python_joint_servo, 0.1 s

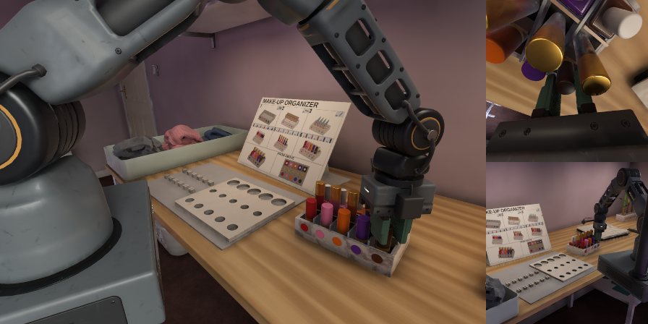R joints 11 50 88 0 42 -79, 568 -94 80, 1 0 -100, 93 -38 0, 23. Torso joints 517. Base. Camera 196 -352 358, 34 88 -33, 93 -38 -5
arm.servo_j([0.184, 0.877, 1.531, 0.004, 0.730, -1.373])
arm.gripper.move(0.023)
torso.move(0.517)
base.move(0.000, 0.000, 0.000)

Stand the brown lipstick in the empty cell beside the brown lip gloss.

arm.servo_j([0.182, 0.883, 1.522, -0.002, 0.739, -1.367])
arm.gripper.move(0.038)
